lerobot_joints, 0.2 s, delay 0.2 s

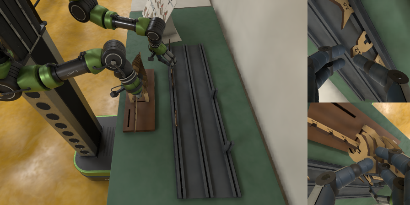R joints -10 -24 125 -12 -83 -114, 329 -140 195, -7 41 -91, -60 71 37, 0, tips 0 12 135, 12 33 147, -12 22 151. L joints -19 -2 89 -16 -97 -14, 479 125 93, 47 -8 -88, -69 59 -42, 12, tips 0 0 141, 12 -28 147, -12 -28 147. Torso joints 817. Base. Camera 451 -653 810, -6 59 -80, 100 0 -7
{"right_j1.pos": -10.2, "right_j2.pos": -24.2, "right_j3.pos": 125.1, "right_j4.pos": -11.5, "right_j5.pos": -82.8, "right_j6.pos": -114.1, "right_grip.pos": 0, "right_thumb_x.pos": 0.0, "right_thumb_y.pos": 11.8, "right_thumb_z.pos": 135.0, "right_index_x.pos": 11.5, "right_index_y.pos": 32.7, "right_index_z.pos": 147.0, "right_middle_x.pos": -11.5, "right_middle_y.pos": 22.0, "right_middle_z.pos": 150.7, "left_j1.pos": -19.1, "left_j2.pos": -2.2, "left_j3.pos": 88.8, "left_j4.pos": -15.9, "left_j5.pos": -97.3, "left_j6.pos": -14.5, "left_grip.pos": 9, "left_thumb_x.pos": 0.0, "left_thumb_y.pos": 0.3, "left_thumb_z.pos": 141.2, "left_index_x.pos": 11.5, "left_index_y.pos": -28.4, "left_index_z.pos": 146.8, "left_middle_x.pos": -11.5, "left_middle_y.pos": -28.1, "left_middle_z.pos": 146.9, "t1.pos": 816.8, "forward.pos": 0.0, "left.pos": 0.0, "turn_left.pos": 0.0}

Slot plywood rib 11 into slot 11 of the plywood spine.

{"right_j1.pos": -10.3, "right_j2.pos": -24.4, "right_j3.pos": 123.4, "right_j4.pos": -11.7, "right_j5.pos": -80.9, "right_j6.pos": -113.6, "right_grip.pos": 0, "right_thumb_x.pos": 0.0, "right_thumb_y.pos": 15.7, "right_thumb_z.pos": 131.8, "right_index_x.pos": 11.5, "right_index_y.pos": 33.0, "right_index_z.pos": 147.0, "right_middle_x.pos": -11.5, "right_middle_y.pos": 9.6, "right_middle_z.pos": 147.0, "left_j1.pos": -19.1, "left_j2.pos": -1.8, "left_j3.pos": 86.3, "left_j4.pos": -15.8, "left_j5.pos": -95.2, "left_j6.pos": -13.9, "left_grip.pos": 9, "left_thumb_x.pos": 0.0, "left_thumb_y.pos": 0.5, "left_thumb_z.pos": 141.3, "left_index_x.pos": 11.5, "left_index_y.pos": -28.8, "left_index_z.pos": 147.0, "left_middle_x.pos": -11.5, "left_middle_y.pos": -27.8, "left_middle_z.pos": 146.9, "t1.pos": 816.8, "forward.pos": 0.1, "left.pos": -0.1, "turn_left.pos": 0.0}
